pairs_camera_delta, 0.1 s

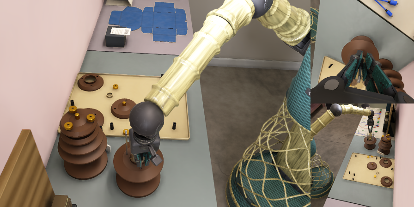R -41 167 912, -9 56 82, -98 11 -18, 13. Base. Camera 1765, 5 -72 -69

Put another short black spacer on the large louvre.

position x=-2 y=+30 z=+29 rotation rx=-0.1 ry=-0.1 rz=+0.1 grip=-4 | base forward=+0 left=+0 turn_left=+0.0
